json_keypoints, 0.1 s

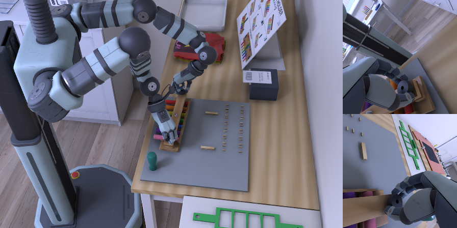R 414 -137 852, 0 0 -100, 42 -91 0, 21, tips 13 22 104, 20 54 105, 5 56 105, -8 36 47. L 485 106 852, -1 -1 -100, 100 -3 -1, 21, tips 12 -22 104, 20 -54 105, 5 -56 105, -8 -36 47. Base. Camera 379 -1062 1908, 4 70 -71, 100 -9 -4
{"right": {"points": [413.4, -136.5, 972.2, 405.4, -118.4, 852.1, 422.3, -155.2, 852.2], "thumb": [12.9, 22.1, 104.3], "index": [20.4, 54.3, 104.8], "middle": [4.7, 56.3, 105.4], "ring": [-8.2, 35.7, 46.7]}, "left": {"points": [486.1, 107.0, 972.0, 505.8, 105.1, 851.9, 465.0, 106.5, 852.1], "thumb": [11.6, -22.1, 104.3], "index": [19.7, -54.5, 105.3], "middle": [5.5, -56.4, 105.0], "ring": [-8.2, -35.9, 47.2]}, "base": [0.0, 0.0, 0.000]}

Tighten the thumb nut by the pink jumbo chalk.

{"right": {"points": [412.9, -137.2, 973.2, 412.2, -124.7, 853.1, 413.7, -150.5, 853.2], "thumb": [13.9, 30.6, 102.3], "index": [19.4, 51.3, 104.3], "middle": [4.7, 51.3, 103.9], "ring": [-8.2, 35.8, 46.6]}, "left": {"points": [486.1, 106.2, 972.2, 497.2, 101.3, 852.1, 473.1, 111.3, 852.3], "thumb": [12.0, -31.1, 102.3], "index": [19.2, -51.0, 103.8], "middle": [5.5, -51.4, 103.5], "ring": [-8.2, -35.1, 47.9]}, "base": [0.0, 0.1, 0.000]}
